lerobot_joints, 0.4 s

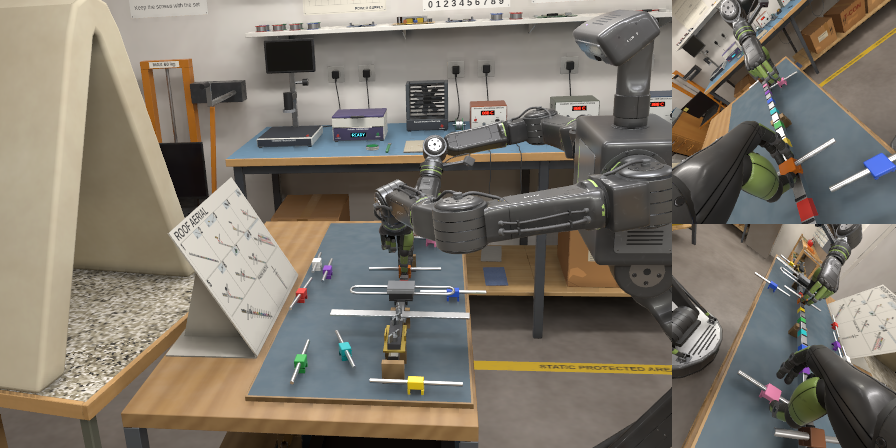R joints 74 79 -84 87 124 -68 -76, 419 -401 60, -2 0 -100, 27 96 0, 32, tips 15 24 125, 24 70 125, 6 70 125, -10 40 66, -21 39 59. L joints 85 14 -93 81 103 -50 -29, 474 -91 75, -1 -2 -100, -3 100 -2, 14, tips 15 -30 124, 24 -59 125, 6 -60 124, -10 -42 56, -22 -41 51. Torso joints 410. Base. Camera 378 1431 683, 15 -94 -31, -99 -14 -5
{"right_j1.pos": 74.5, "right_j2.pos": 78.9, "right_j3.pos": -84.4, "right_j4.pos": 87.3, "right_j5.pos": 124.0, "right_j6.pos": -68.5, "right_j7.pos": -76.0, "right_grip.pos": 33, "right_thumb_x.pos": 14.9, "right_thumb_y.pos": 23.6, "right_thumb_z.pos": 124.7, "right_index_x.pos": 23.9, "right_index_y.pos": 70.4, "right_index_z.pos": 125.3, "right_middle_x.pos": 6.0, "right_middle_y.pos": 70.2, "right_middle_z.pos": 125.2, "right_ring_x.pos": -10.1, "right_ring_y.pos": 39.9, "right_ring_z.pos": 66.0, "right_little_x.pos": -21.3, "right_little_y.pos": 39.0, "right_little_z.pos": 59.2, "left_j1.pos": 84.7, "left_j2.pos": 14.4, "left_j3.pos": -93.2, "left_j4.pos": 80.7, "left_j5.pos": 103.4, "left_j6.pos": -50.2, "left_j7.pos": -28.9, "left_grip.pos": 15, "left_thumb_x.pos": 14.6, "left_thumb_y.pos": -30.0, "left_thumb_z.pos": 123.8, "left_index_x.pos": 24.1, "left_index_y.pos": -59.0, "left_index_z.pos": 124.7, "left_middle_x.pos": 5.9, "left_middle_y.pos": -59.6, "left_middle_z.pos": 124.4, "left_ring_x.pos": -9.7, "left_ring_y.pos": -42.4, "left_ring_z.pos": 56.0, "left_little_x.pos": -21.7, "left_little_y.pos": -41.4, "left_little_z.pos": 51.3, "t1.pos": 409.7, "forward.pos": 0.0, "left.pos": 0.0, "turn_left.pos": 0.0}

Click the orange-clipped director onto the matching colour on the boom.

{"right_j1.pos": 71.9, "right_j2.pos": 78.9, "right_j3.pos": -84.9, "right_j4.pos": 87.1, "right_j5.pos": 124.7, "right_j6.pos": -65.9, "right_j7.pos": -78.9, "right_grip.pos": 33, "right_thumb_x.pos": 15.1, "right_thumb_y.pos": 23.6, "right_thumb_z.pos": 124.7, "right_index_x.pos": 23.9, "right_index_y.pos": 70.4, "right_index_z.pos": 125.3, "right_middle_x.pos": 6.0, "right_middle_y.pos": 70.2, "right_middle_z.pos": 125.2, "right_ring_x.pos": -10.2, "right_ring_y.pos": 39.8, "right_ring_z.pos": 66.0, "right_little_x.pos": -21.0, "right_little_y.pos": 39.1, "right_little_z.pos": 59.3, "left_j1.pos": 84.9, "left_j2.pos": 14.6, "left_j3.pos": -93.1, "left_j4.pos": 81.0, "left_j5.pos": 103.5, "left_j6.pos": -50.4, "left_j7.pos": -28.8, "left_grip.pos": 20, "left_thumb_x.pos": 14.6, "left_thumb_y.pos": -26.5, "left_thumb_z.pos": 124.1, "left_index_x.pos": 24.3, "left_index_y.pos": -62.6, "left_index_z.pos": 125.2, "left_middle_x.pos": 6.1, "left_middle_y.pos": -63.1, "left_middle_z.pos": 124.7, "left_ring_x.pos": -9.8, "left_ring_y.pos": -42.2, "left_ring_z.pos": 56.3, "left_little_x.pos": -21.3, "left_little_y.pos": -41.4, "left_little_z.pos": 51.4, "t1.pos": 409.7, "forward.pos": 0.0, "left.pos": 0.0, "turn_left.pos": 0.0}
